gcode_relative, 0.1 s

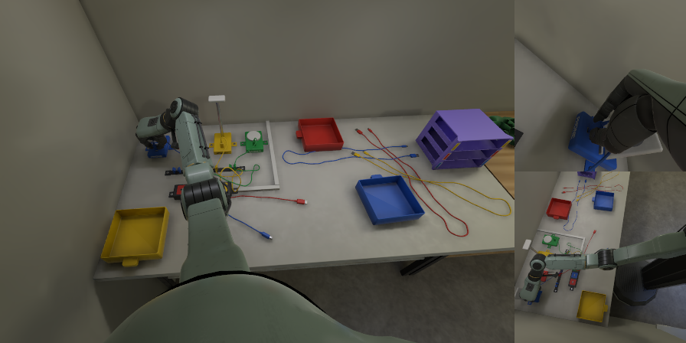R 849 166 52, 29 13 -95, 31 92 23, 2, tips 18 40 148, 22 68 150, 9 54 75, -13 51 68. Base. Head -17 51. Camera 102 -22 720, 60 -18 -78, -29 -96 0

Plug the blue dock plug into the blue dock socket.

G91 G1 X0.0 Y0.0 Z0.0 A0.0 B0.0 C0.0 S0.0
